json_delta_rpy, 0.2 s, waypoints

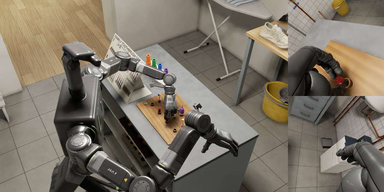R 560 -235 389, 0 0 -100, 100 0 0, 96, tips 15 -12 123, 21 106 124, 4 106 125, -13 107 122, -28 104 102. L 411 276 61, 0 0 -100, 6 100 0, 20, tips 15 -29 124, 24 -65 125, 7 -63 126, -10 -40 66, -21 -39 60. Base. Camera 255 -985 1398, 1 73 -68, 100 -4 -3

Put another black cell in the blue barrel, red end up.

{"right": {"position": {"x": -0.2, "y": -0.1, "z": 0.1}}, "left": {"position": {"x": 0.2, "y": -0.1, "z": -2.0}, "rotation": {"roll": 0.0, "pitch": -0.1, "yaw": 0.0}, "grip": 0.13, "thumb": {"thumb_x": 0.0, "thumb_y": -3.3, "thumb_z": 0.0}, "index": {"index_x": 0.0, "index_y": 4.0, "index_z": 0.0}, "middle": {"middle_x": 0.0, "middle_y": 6.0, "middle_z": -1.0}, "ring": {"ring_x": 0.0, "ring_y": -0.1, "ring_z": 0.0}, "little": {"little_x": -0.2, "little_y": -0.4, "little_z": -0.3}}, "base": {"forward": 0.0, "left": -0.1, "turn_left": 0.0}}
